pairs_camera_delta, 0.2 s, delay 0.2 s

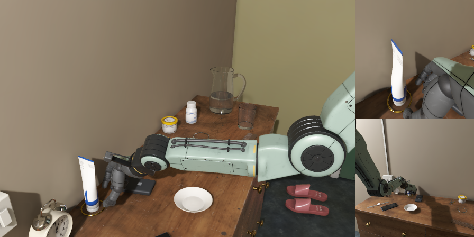R -207 215 884, -48 84 25, -25 -41 88, 42, tips 19 15 143, 19 98 145, 8 53 89, -13 49 80. Camera 612, 0 -91 -42

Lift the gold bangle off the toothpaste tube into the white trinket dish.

position x=-27 y=+27 z=+2 rotation rx=+0.0 ry=-0.4 rz=-0.2 grip=+1 thumb thumb_x=+0 thumb_y=+0 thumb_z=+0 index index_x=+0 index_y=+0 index_z=+0 middle middle_x=+0 middle_y=+0 middle_z=+0 ring ring_x=+0 ring_y=+0 ring_z=+0
